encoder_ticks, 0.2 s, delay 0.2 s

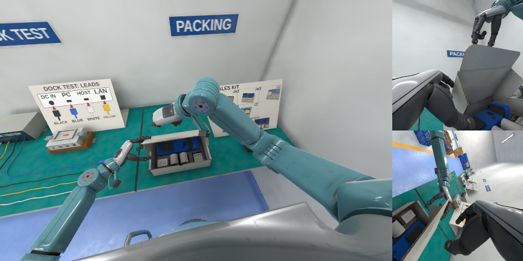R joints 47 13 -44 114 42 -81 -30, 457 24 294, 48 4 -88, 6 100 8, 29, tips 15 16 124, 15 77 126, 7 43 74. L joints 5 28 -18 91 120 -30 -61, 471 134 148, 29 -78 -55, -77 15 -62, 51, tips 15 -1 124, 15 -92 125, 7 -43 74. Torso joints 404. Base. Head -12 50. Camera 114 -15 656, 63 -13 -77, -20 -98 0
2584,2196,1544,3346,2531,1126,1705,29,15,16,124,15,77,126,7,43,74,2103,2370,1846,3088,3414,1712,1350,51,15,-1,124,15,-92,125,7,-43,74,404,0,0,2048,1917,2621

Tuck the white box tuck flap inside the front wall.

2627,2129,1418,3317,2457,1121,1765,29,15,16,124,15,77,126,7,43,73,2059,2329,1865,3115,3425,1773,1355,49,15,-1,124,15,-87,126,7,-43,74,404,0,0,2048,1918,2621
